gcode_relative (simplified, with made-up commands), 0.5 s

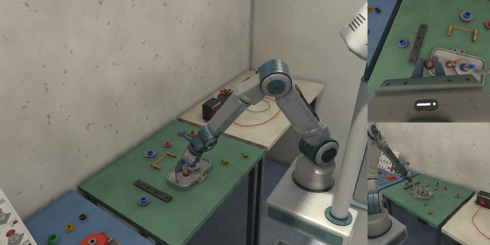R 552 265 133, 60 19 -78, 32 -95 1, 26. Base. Camera -165 1069 970, 55 -66 -50, -79 -60 -7

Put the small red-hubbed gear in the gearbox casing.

G91 G1 X26.9 Y-69.2 Z2.8 A-0.1 B-0.2 C-8.4 S1.5
